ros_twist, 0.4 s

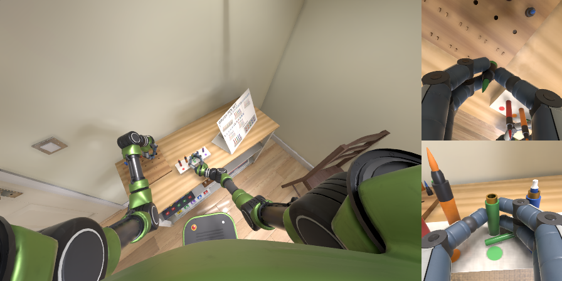R 543 49 66, 88 46 -10, 46 -89 0, 8, tips 0 -11 144, 12 13 146, -12 14 146. L 550 285 159, -8 7 -99, 82 -56 -10, 4, tips 0 11 144, 12 -10 146, -12 -10 146. Base. Camera 103 -9 939, 53 -8 -84, -15 -99 0

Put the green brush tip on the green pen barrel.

right_twist: {linear: {x: 0.000, y: -0.001, z: 0.000}, angular: {x: 0.00, y: 0.00, z: 0.00}}
right_gripper: {position: 0.000}
right_thumb: {thumb_x: 0.000, thumb_y: 0.000, thumb_z: 0.000}
right_index: {index_x: 0.000, index_y: 0.000, index_z: 0.000}
right_middle: {middle_x: 0.000, middle_y: 0.000, middle_z: 0.000}
left_twist: {linear: {x: 0.004, y: -0.250, z: 0.023}, angular: {x: 0.02, y: 0.00, z: -0.04}}
left_gripper: {position: 0.000}
left_thumb: {thumb_x: 0.000, thumb_y: 0.000, thumb_z: 0.000}
left_index: {index_x: 0.000, index_y: 0.000, index_z: 0.000}
left_middle: {middle_x: 0.000, middle_y: 0.000, middle_z: 0.000}
cmd_vel: {linear: {x: 0.000, y: 0.000}, angular: {z: 0.000}}
